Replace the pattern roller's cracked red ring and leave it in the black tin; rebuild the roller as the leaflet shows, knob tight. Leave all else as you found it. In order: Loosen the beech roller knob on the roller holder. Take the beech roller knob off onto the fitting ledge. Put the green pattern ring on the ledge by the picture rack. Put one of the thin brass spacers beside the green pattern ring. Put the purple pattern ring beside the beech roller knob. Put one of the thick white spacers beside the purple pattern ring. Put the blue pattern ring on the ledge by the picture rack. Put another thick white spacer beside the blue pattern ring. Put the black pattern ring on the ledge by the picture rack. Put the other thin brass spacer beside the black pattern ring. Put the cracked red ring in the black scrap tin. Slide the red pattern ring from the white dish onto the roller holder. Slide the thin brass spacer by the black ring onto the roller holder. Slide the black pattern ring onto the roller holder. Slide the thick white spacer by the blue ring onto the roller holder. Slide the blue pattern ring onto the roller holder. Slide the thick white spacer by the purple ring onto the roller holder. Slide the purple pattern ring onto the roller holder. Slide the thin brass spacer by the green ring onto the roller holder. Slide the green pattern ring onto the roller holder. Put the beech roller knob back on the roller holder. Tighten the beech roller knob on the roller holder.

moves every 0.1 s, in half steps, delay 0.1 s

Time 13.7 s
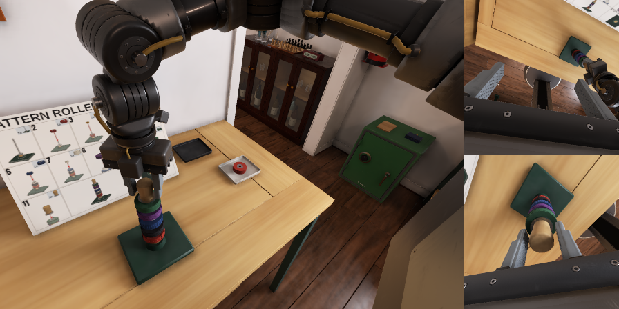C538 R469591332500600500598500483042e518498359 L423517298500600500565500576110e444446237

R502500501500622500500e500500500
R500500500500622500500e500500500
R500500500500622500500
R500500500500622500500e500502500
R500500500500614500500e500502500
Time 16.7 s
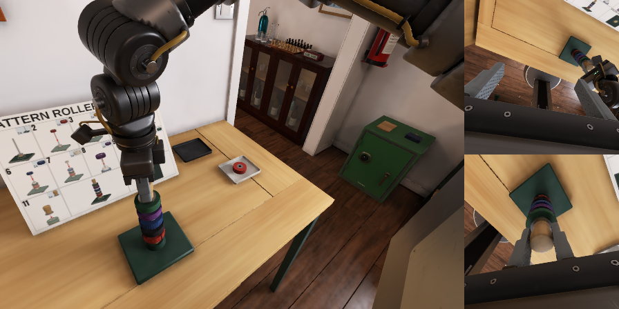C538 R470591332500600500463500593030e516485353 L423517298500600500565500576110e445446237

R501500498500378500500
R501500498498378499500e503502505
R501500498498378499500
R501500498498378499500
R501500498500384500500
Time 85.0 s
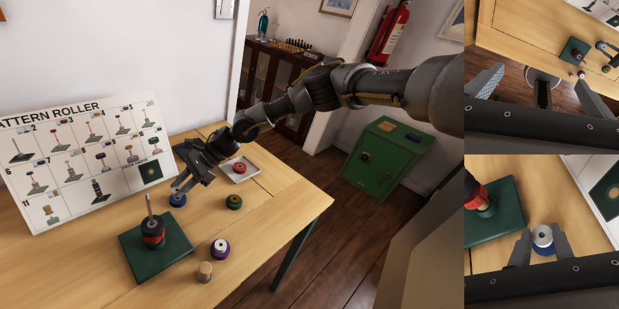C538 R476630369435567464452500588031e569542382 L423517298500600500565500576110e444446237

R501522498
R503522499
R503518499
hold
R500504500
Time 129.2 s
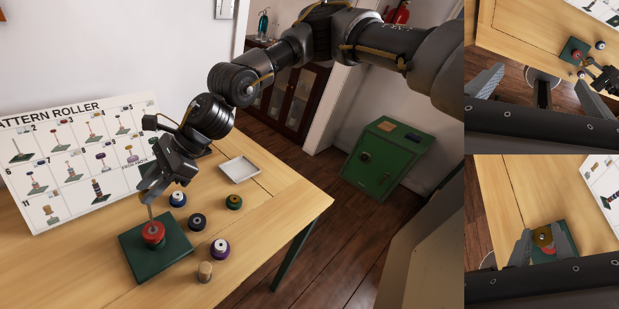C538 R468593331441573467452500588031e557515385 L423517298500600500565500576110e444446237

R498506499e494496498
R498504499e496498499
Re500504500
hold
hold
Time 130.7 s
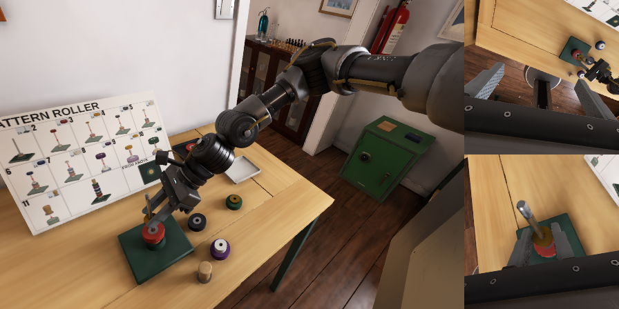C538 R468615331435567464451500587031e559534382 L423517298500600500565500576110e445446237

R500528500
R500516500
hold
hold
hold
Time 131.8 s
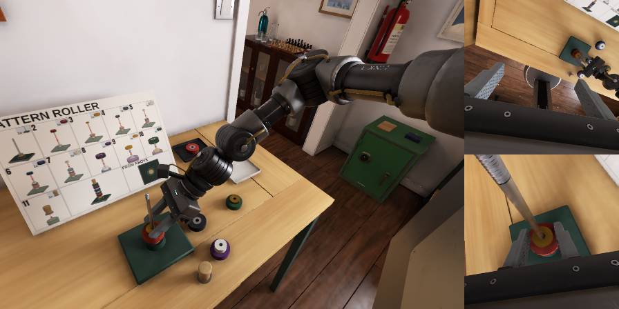C538 R468623331435567464452500588039e558539381 L423517298500600500565500576110e444446237

R535488520
R557484532
R575494547
R584516556
R581534559500500500500
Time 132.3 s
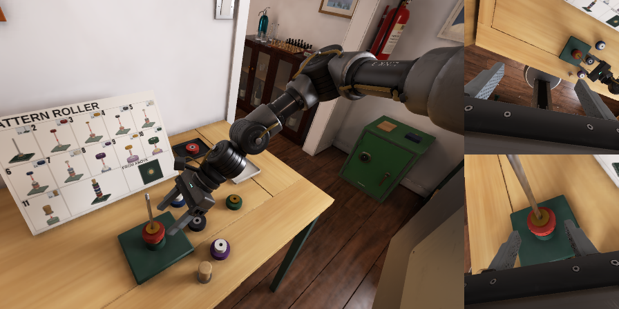C538 R478620337435567464452500588069e568536384 L423517298500600500565500576110e444446237

R574542557e561506506
R560538548e546504503
R542528533
R521514518
R510508508
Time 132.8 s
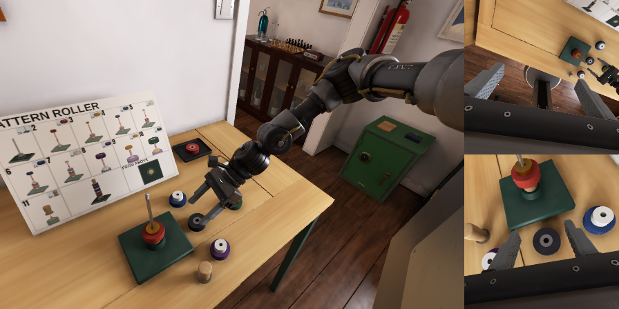C538 R495629349435567464452500588069e583537386 L423517298500600500565500576110e444446237

hold
R501500498
hold
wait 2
R495512496
R491526495
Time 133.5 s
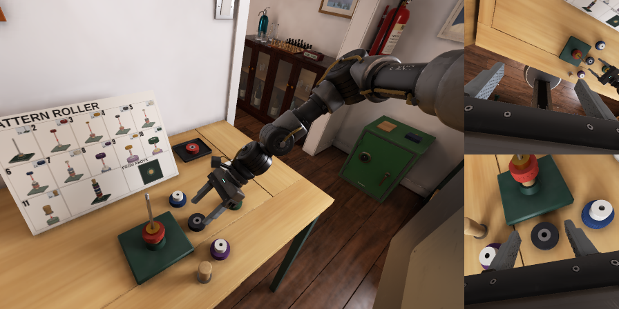C538 R496630350435567464452500588069e583538385 L423517298500600500565500576110e444446237

R488542492
R487548494
R491540495
R496524499500502500460
R498508499500502500460
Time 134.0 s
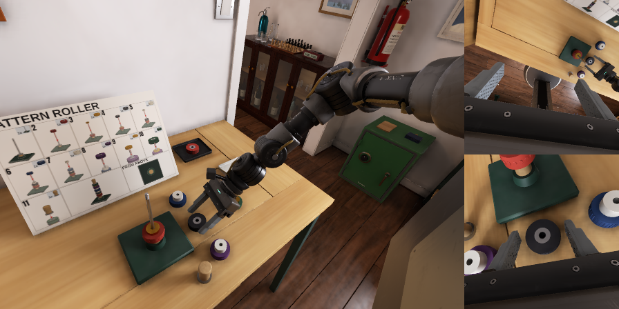C538 R493639349435567464452500588069e579545383 L423517298500600500565500576110e444446237

R501504498500500500460
R500502500500500500460
R500502500500500500490
R500502500500500500490
R500502500500500500490
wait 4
R500488500
R500472500
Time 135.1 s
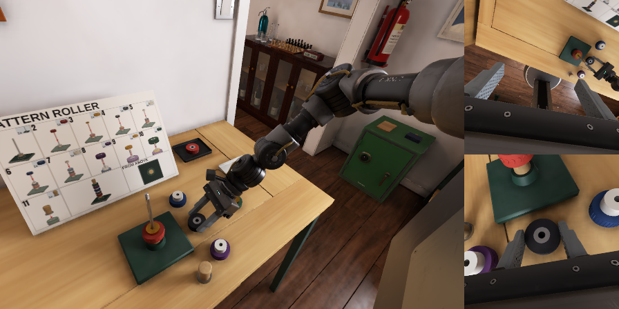C538 R493640348435567464452500588051e579545383 L423517298500600500565500576110e444446237

R496442499
R494418494
R487398487e510434520
R479390480e502432518
R474386476e497428516
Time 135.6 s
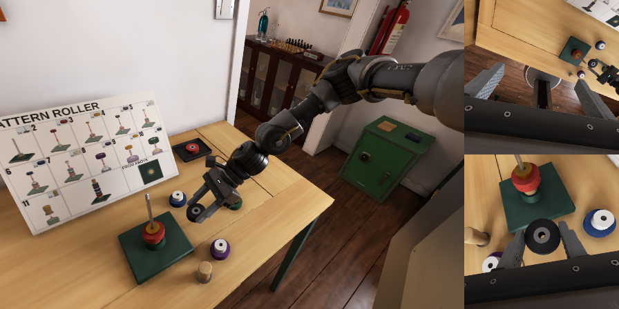C538 R492625347435567465452500588051e582536386 L423517298500600500565500576110e444446237

R470386475
R472386476
R474390476
R474394476
R478408478
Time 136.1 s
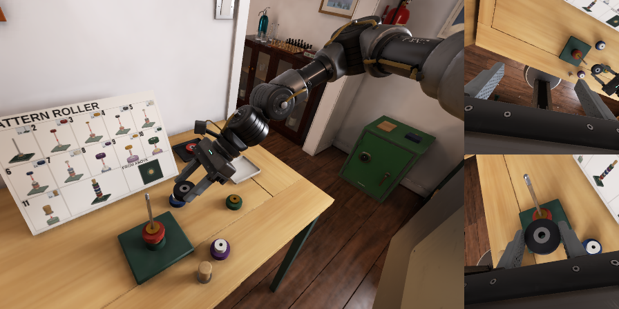C538 R485597342435567465452500588051e581519389 L423517298500600500565500576110e444446237

R482430483e485452501
R486454491
R493478496
hold
hold
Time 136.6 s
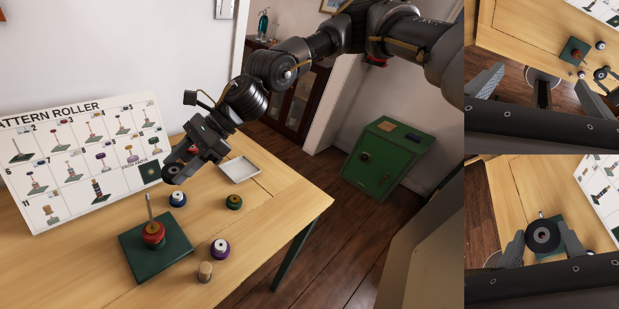C538 R481582338435567464452500588051e578509389 L423517298500600500565500576110e444446237

hold
hold
hold
R490500492
R475500485503500499500
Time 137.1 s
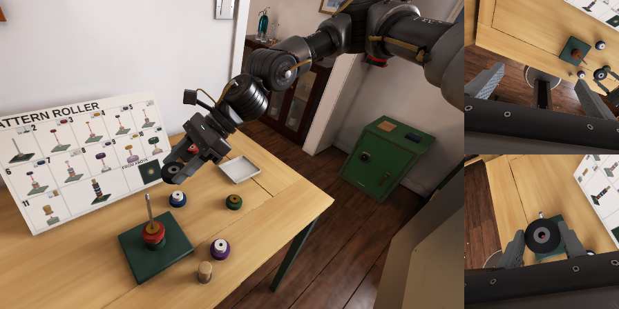C538 R481582338435567464452500588051e578509389 L423517298500600500565500576110e444446237

R454500474504500495500
R440502465504500493500
R442510466504500493500
R454520474
R477528486501500498500
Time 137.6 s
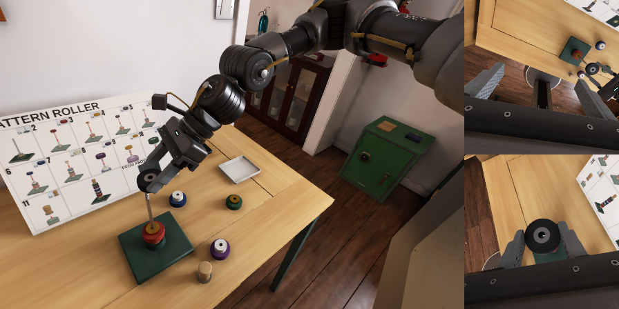C538 R469583332438571466452500588051e563508387 L423518298500600500565500576110e444446237

R496528494
R502518501
R502508501
Re494490498
hold
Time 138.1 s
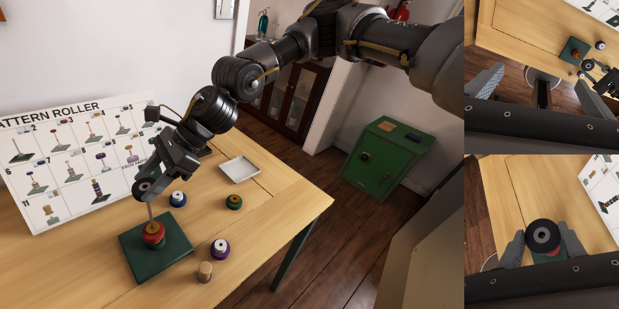C538 R468588331438571466452500588051e558512385 L423517298500600500565500576110e444446237

hold
hold
hold
hold
R502500501
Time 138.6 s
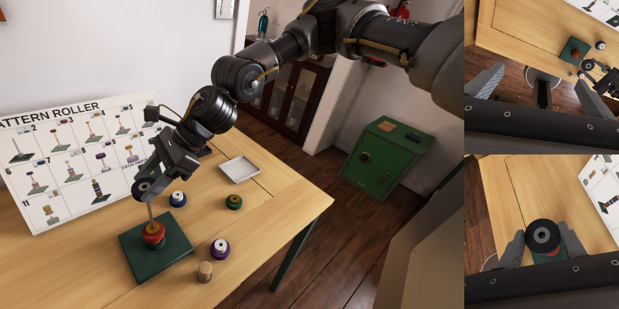C538 R468588331438571466452500588051e558511385 L423517298500600500565500576110e444446237

hold
hold
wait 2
R501502498
R501506498
R501510498
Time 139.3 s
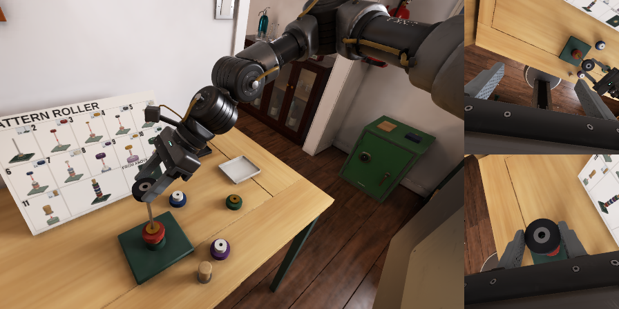C538 R468588331438571466452500588051e558511385 L423517298500600500565500576110e444446237

R500510500
R500510500
R498510499
R498510499
R498510499
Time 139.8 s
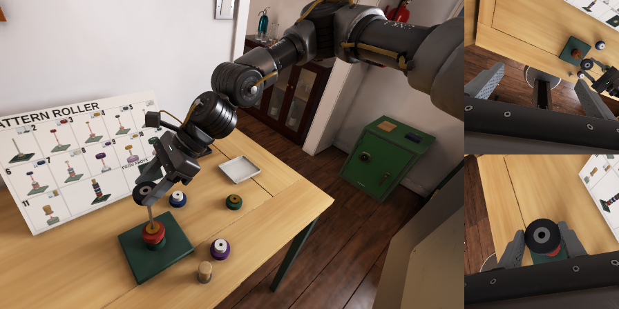C538 R468591331438571466452500588051e558513385 L423517298500600500565500576110e444446237

R500510500
R500510500
R500510500
R500510500
hold
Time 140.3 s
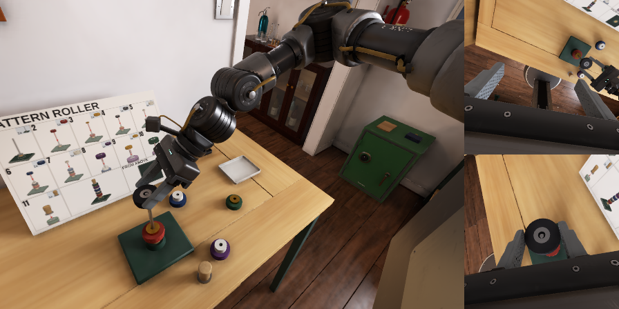C538 R468594331438571466452500588051e557515385 L423517298500600500565500576110e444446237

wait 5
R499498497
hold
hold
R498510499499500504500
R500524500495500509500
R500552500
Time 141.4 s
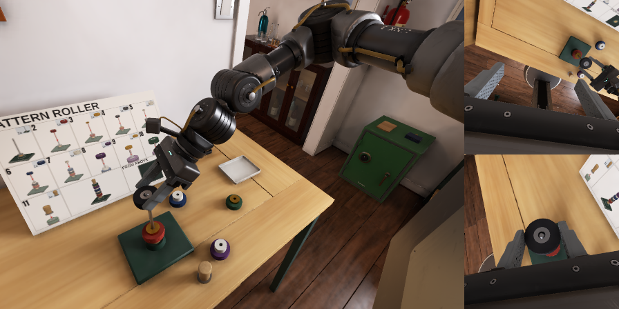C538 R468595331437570466452500588051e559518385 L423517298500600500565500576110e444446237

R502574501498500506500
R500588500
R500590500
R501576498
R500556500
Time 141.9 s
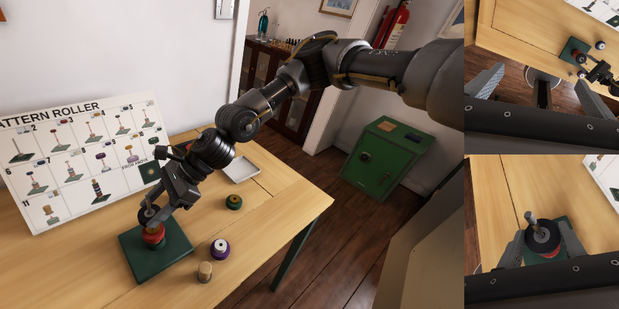C538 R468612331435567464452500588051e559531383 L423517298500600500565500576110e444446237

R500532500
R500516500
hold
hold
hold
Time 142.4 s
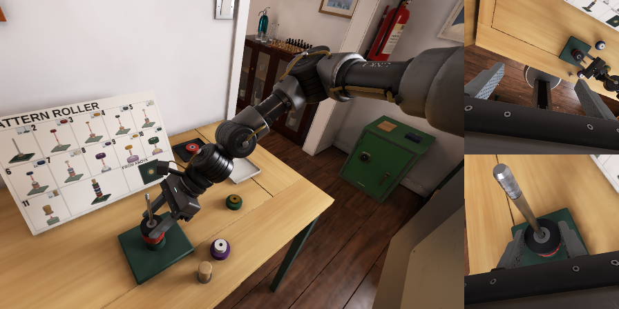C538 R468620331435567465452500588051e558537381 L423517298500600500565500576110e444446237

R500500500500500500510
R500500500500500500509
hold
hold
R508498503
R516494508
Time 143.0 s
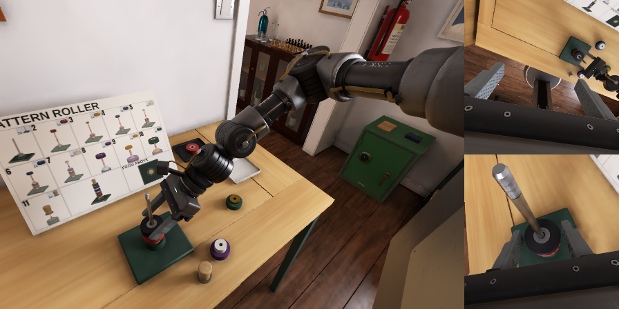C538 R468620331435567465452500588060e558537381 L423517298500600500565500576110e444446237

R533488520e529482514
R550482534
R552488553500500500491
R536500574
R518516591
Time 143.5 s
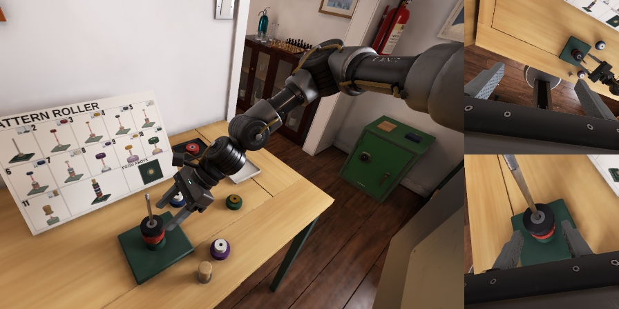C538 R477617339435567465452499588055e569532385 L423517298500600500565500576110e444446237

R505526605
R498530607
R497528602
R498522582
R499514559
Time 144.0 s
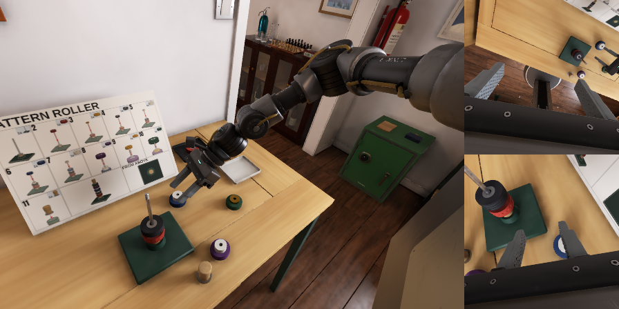C538 R478623362435567464452500588051e571534385 L423518298500600500565500576110e444446237

R499508534
hold
hold
hold
hold
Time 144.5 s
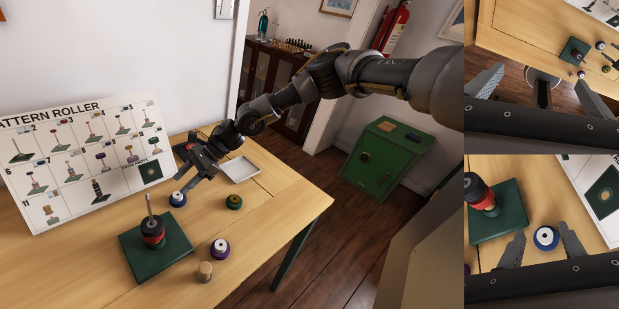C538 R478625370435567465452500588051e571535385 L423517298500600500565500576110e444446237

hold
R496512499
R491526497
R488542492
R487548494
R493540496
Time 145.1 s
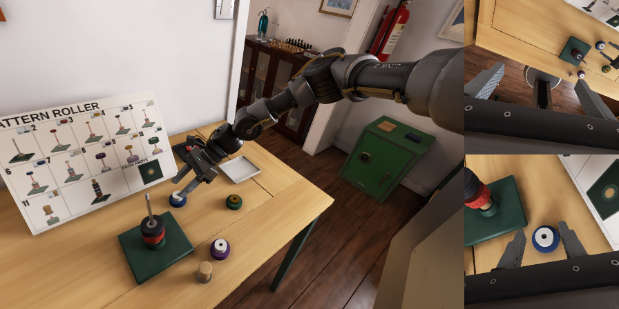C538 R477631369435567464452500588051e567540383 L423517298500600500565500576110e444446237

R496524499500500500460
R498510499500500500460
R499504497500500500460
R501502498500500500460
R500500500500500500469
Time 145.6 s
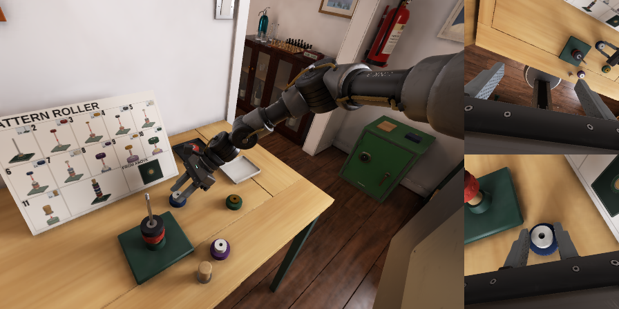C538 R476635369435567464452500588031e565543381 L423517298500600500565500576110e444446237

hold
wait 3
R500488500
R501470498e505472510
R501440492e514450520
R502414482e523436525
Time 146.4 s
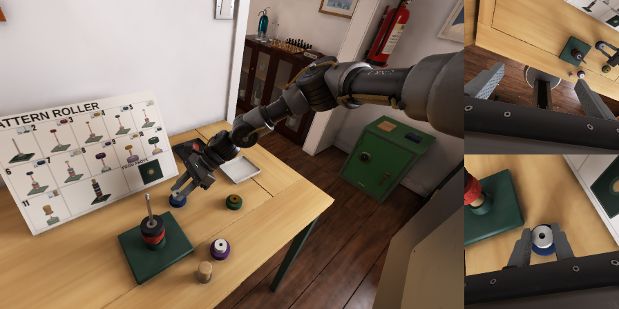C538 R476633369435567464452500588031e566541382 L423517298500600500565500576110e444446237

R505400461e530430525
R507398441
R509400429
R508400427
R508398427
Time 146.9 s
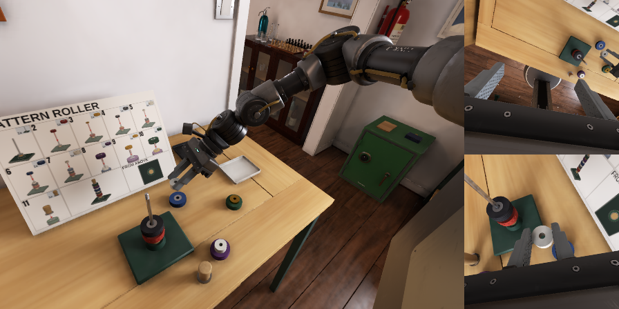C538 R477608356435567465452500588031e574522388 L423517298500600500565500576110e444446237

R508400427
R509408431e503442505
R507418437e496448501 Le500500500
R505438453
R502458469
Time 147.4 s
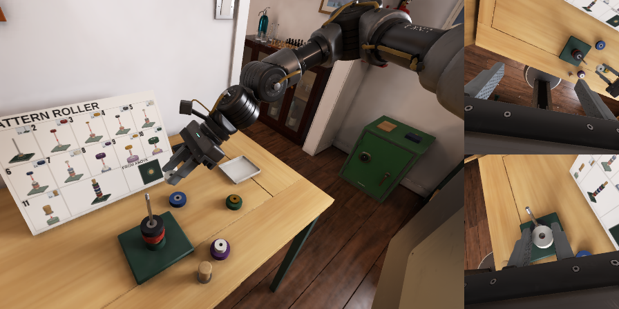C538 R479587341435567465452500588031e575512389 L423518298500600500566500576110e445447237

R501482485
hold
hold
R500500500
hold
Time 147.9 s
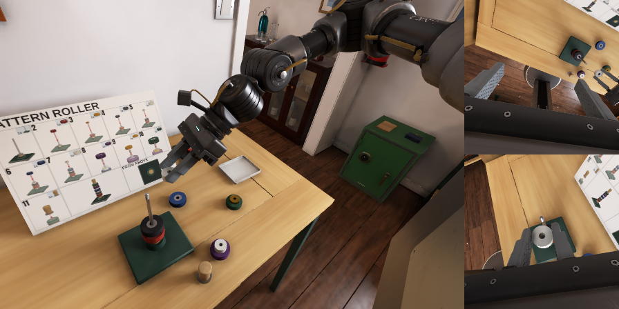C538 R479582337435567464452500588031e575509389 L423517298500600500565500576110e444446237

hold
R491500495501500498500
R479500489
R461500478504500495500
R450502468504500493500
R451510471
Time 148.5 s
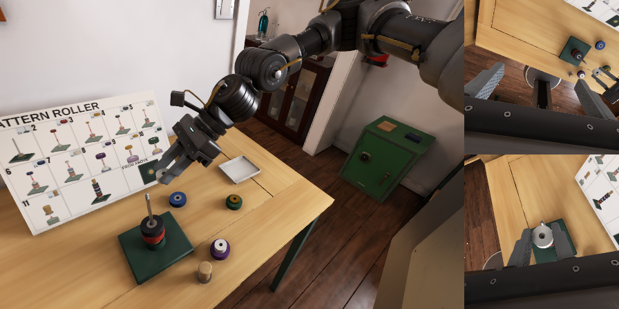C538 R475582335436568465452500588031e569508388 L423517298500600500565500576110e444446237

R463522477503502497500
R482528490
R495528496501500498500
R501518503
hold
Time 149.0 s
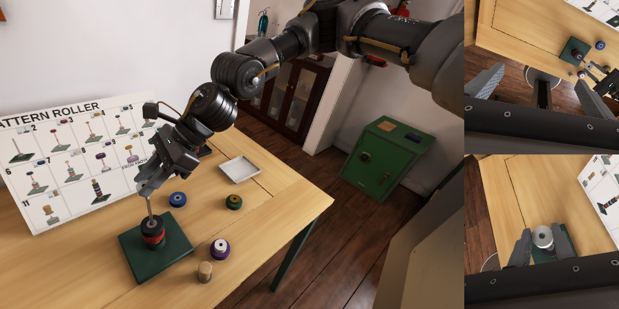C538 R467587331438571466452500588031e558510385 L423517298500600500565500576110e444446237

hold
hold
R501502498
R501506498
R501508498
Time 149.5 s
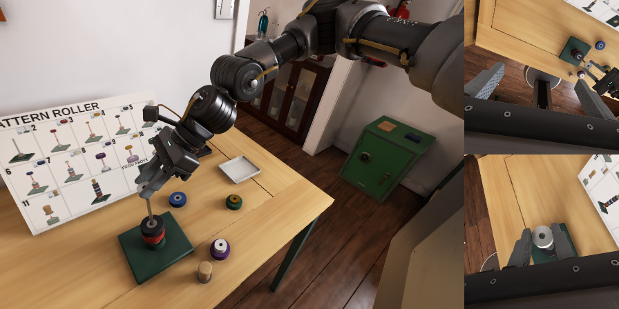C538 R467588331438571466452500588031e558511385 L423517298500600500565500576110e444446237

R500508500
R500510500
R498510499
R498510499e496506499
R500510500e496502499
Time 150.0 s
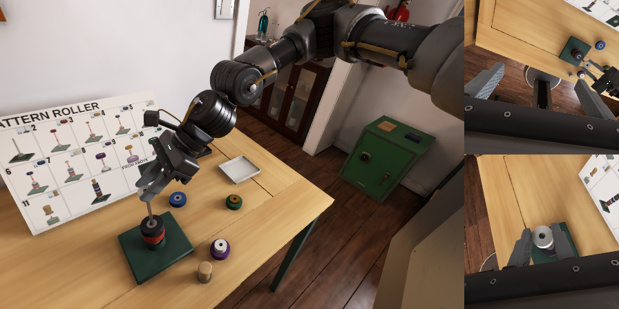C538 R467590331438571466452500588031e558513385 L423517298500600500565500576110e444446237

R500512500e498506499
R498510499e496504499
R498510499
R498510499
R498508499
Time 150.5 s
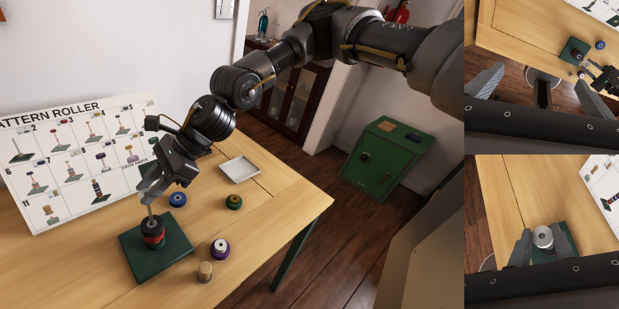C538 R468593331438571466452500588031e557514385 L423517298500600500565500576110e444446237

hold
R498502499
hold
hold
R500508500498500506500
R500520500495500509500
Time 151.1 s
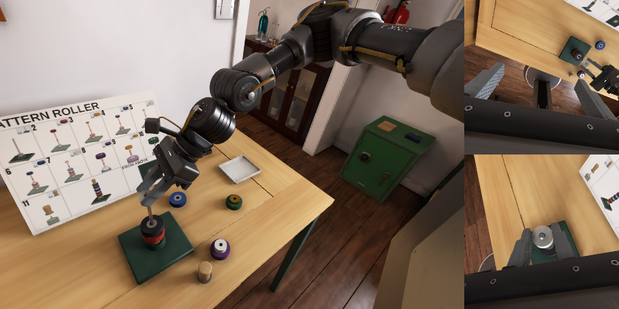C538 R468594331438571466452500588031e557515385 L423517298500600500565500576110e444446237

R502544501495500509500
R502562501496500505500
R500576500
R500576500
R501562498
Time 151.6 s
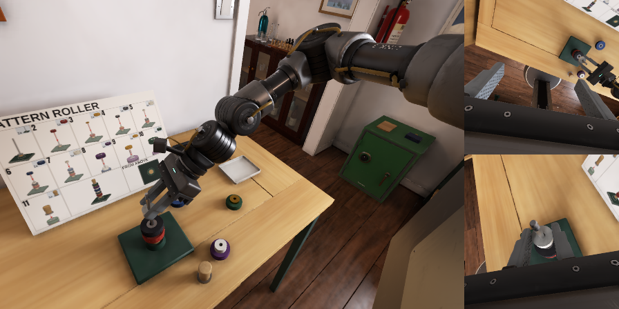C538 R468607331435567464452500588031e559526384 L423517298500600500565500576110e444446237

R500544500
R500524500
R502512501
R500504500
R500502500
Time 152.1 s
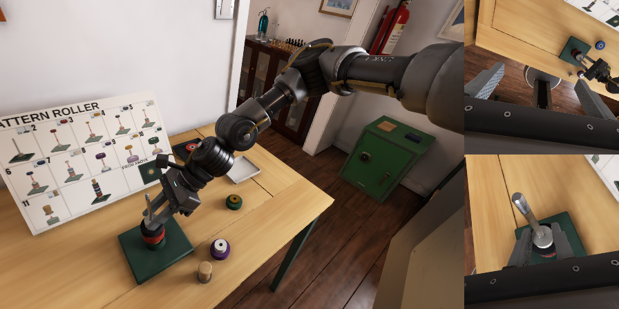C538 R468615331435567464452500588031e558533382 L423517298500600500565500576110e444446237

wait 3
R500498500500500500510
R500498500500500500509
hold
hold
R506498502500500500529e501492503
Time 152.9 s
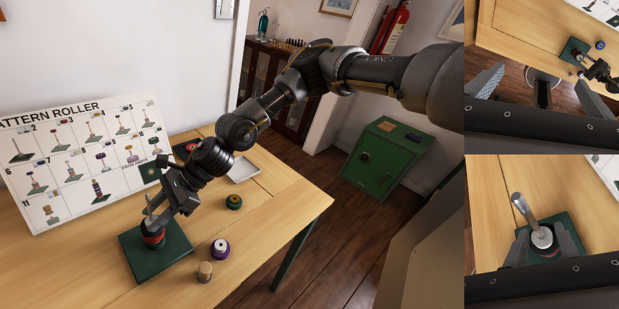C538 R468615331435567464452500588040e558533382 L423517298500600500565500576110e444446237

R513496506
R528490516
R544486527
R549488542
R541500552
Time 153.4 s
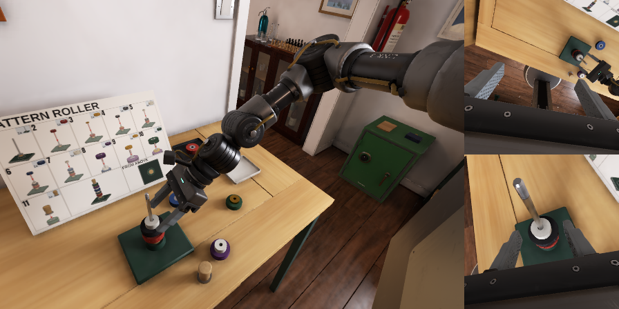C538 R473614334435567464452500588069e563531384 L423518298500600500565500576110e444446237

R526518566
R511538580
R501548589
R498552594
R497548590e490520492
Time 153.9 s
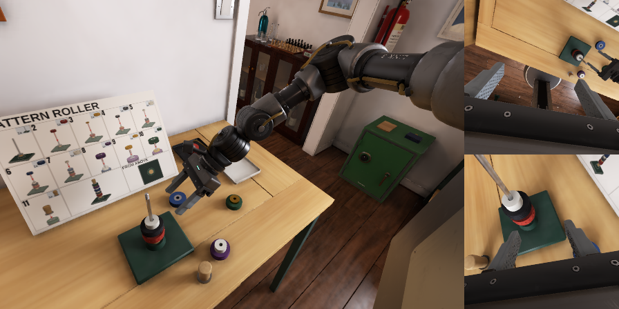C538 R479619351435567464452500588069e571532386 L423517298500600500565500576110e444446237

R500544582e488520492
R499534565e488520492
R499524542e494516494
R499512523e495508496
Re498502499
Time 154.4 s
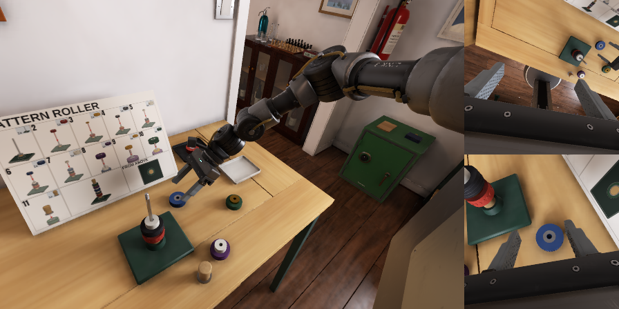C538 R479629369435567464452500588069e569537384 L423517298500600500565500576110e444446237

R499500502
R500500500
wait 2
R494512498
R491526495
R488544492
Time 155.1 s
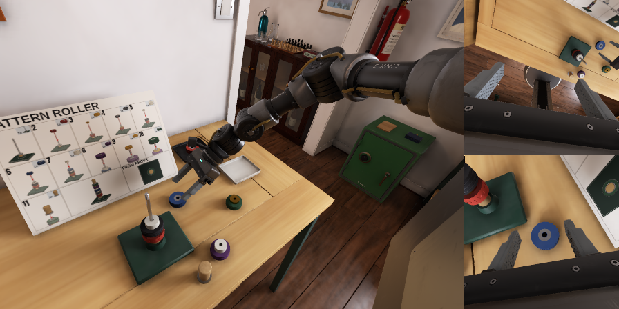C538 R478631370435567464452500588069e567539383 L423517298500600500565500576110e444446237

R487550494
R491540495
R496522499500500500460
R499510497500500500460
R500504500500500500460
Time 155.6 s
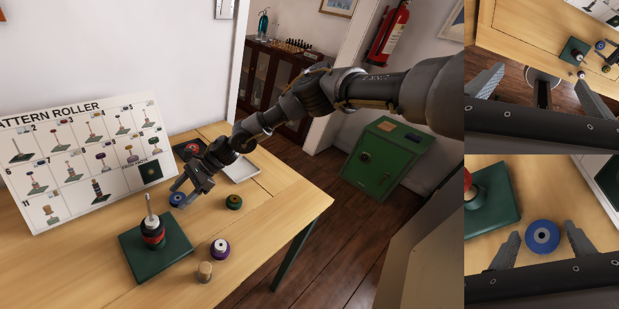C538 R476639369435567464452500588069e564545380 L423518298500600500565500576110e444446237

R500502500502502501460
R500500500502502501490
R500502500500500500490
R500502500500500500490
R500502500500500500500
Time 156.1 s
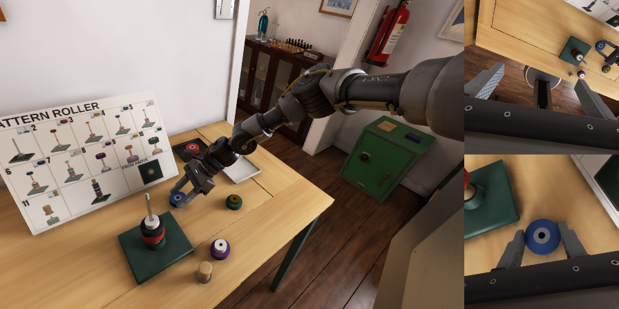C538 R476640369435567464452500588052e563546380 L423517298500600500565500576110e444446237

hold
hold
R500490500
R501476498
R501448496
R503426491
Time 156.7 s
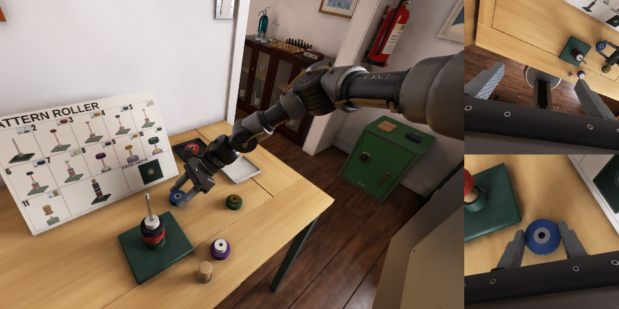C538 R476637368435567465452500588052e564544381 L423518298500600500565500576110e444446237

R506410475
R508404456
R510402444e526430522
R512404441
R512408439
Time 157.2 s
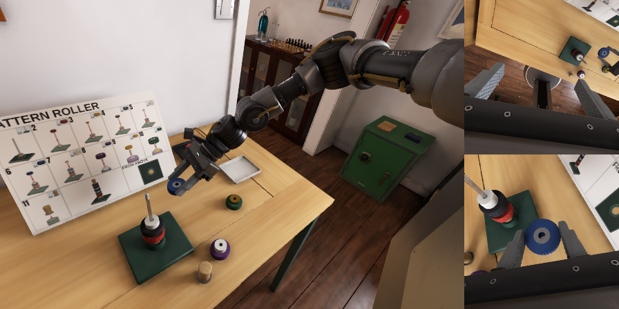C538 R478615360435567465453499588052e571529386 L423517298500600500565500576110e444446237

R510406438
R510404438
R512406441
R512414445
R510424453e503454503
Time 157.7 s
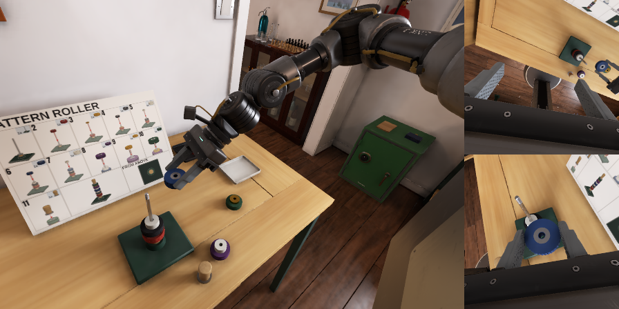C538 R480592345435567465452500588052e577516389 L423517298500600500565500576110e444446237

R508446465e500462500
R503466478
R502486488
hold
R500498500
